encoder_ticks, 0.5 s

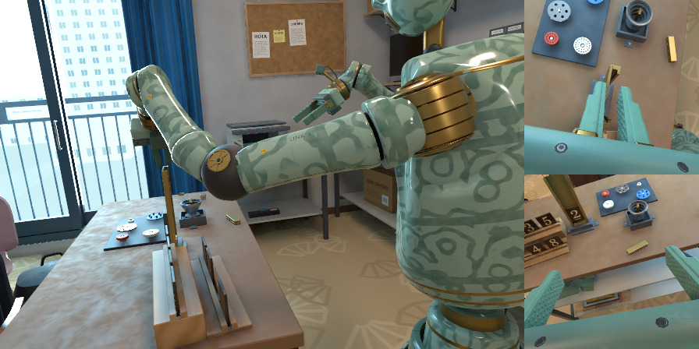R joints 70 68 -34 144 95 -80 -120, 451 -179 314, 67 50 -54, 59 -81 -1, 110. L joints 81 22 -33 69 100 -114 -163, 682 170 252, 36 -44 -82, -77 -64 0, 14. Torso joints 269. Base. Camera 53 816 394, 47 -86 -22, -88 -47 -7
2845,2817,1656,3685,3129,1133,686,110,2973,2297,1677,2839,3191,751,193,14,269,0,0,2048

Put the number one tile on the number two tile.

2846,2816,1656,3685,3129,1131,687,110,2970,2389,1682,2949,3298,685,282,40,269,0,0,2048
